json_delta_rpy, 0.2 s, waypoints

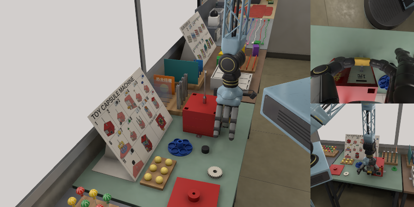R 511 103 72, -2 0 -100, -76 65 1, 37, tips 0 -31 157, 30 100 174, 0 29 160, -30 106 171. Camera -342 672 785, 82 -24 -52, -32 -94 -7

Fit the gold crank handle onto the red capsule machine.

{"arm": {"position": {"x": 2.1, "y": 1.2, "z": 0.6}, "rotation": {"roll": 0.0, "pitch": -0.1, "yaw": 0.0}, "grip": 0.15, "thumb": {"thumb_x": 0.0, "thumb_y": 16.9, "thumb_z": -7.0}, "index": {"index_x": 0.0, "index_y": -3.0, "index_z": 1.0}, "middle": {"middle_x": 0.0, "middle_y": -25.2, "middle_z": -11.3}, "ring": {"ring_x": 0.0, "ring_y": 0.9, "ring_z": -0.2}}}
